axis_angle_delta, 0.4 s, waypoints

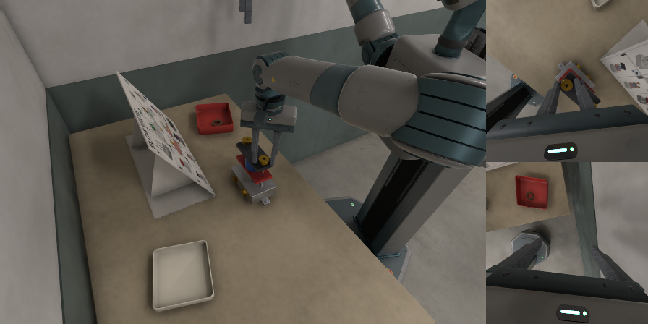R 521 -501 346, 0 0 -100, 0 -100 0, 128. L 557 108 161, 0 0 -100, 95 -30 0, 38. Base. Camera 705 638 694, -12 -70 -71, -99 15 2

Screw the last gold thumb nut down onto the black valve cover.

right position: 0.0 0.0 0.0
left position: 0.0 0.1 0.0; rotation: -0.11 -0.08 0.99 1.6
base: 0.0 0.0 0.0
